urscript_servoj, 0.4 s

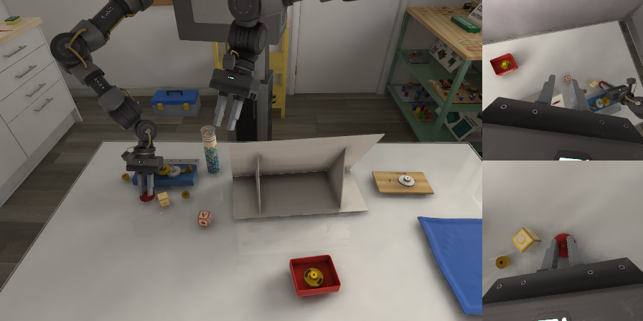R joints 68 27 -122 93 -23 -45 -50, 536 -185 24, 51 8 -86, 15 -99 0, 18. L joints 104 25 -106 125 -70 -31 -8, 541 125 344, 56 -16 -81, -28 -96 0, 29. Torso joints 826. Base. Camera 1126 356 758, -72 -24 -65, -27 96 -5
servoj([1.1829, 0.4726, -2.1370, 1.6228, -0.3959, -0.7887, -0.8681]) # right
rq_move(212) # right
servoj([1.8128, 0.4372, -1.8449, 2.1813, -1.2193, -0.5362, -0.1446]) # left
rq_move(187) # left
set_torso([0.826])
set_base([0.000, 0.000, 0.0000])

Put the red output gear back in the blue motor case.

servoj([1.2159, 0.4971, -2.1112, 1.6937, -0.4646, -0.8137, -0.8278]) # right
rq_move(221) # right
servoj([1.8133, 0.4371, -1.8450, 2.1827, -1.2200, -0.5366, -0.1430]) # left
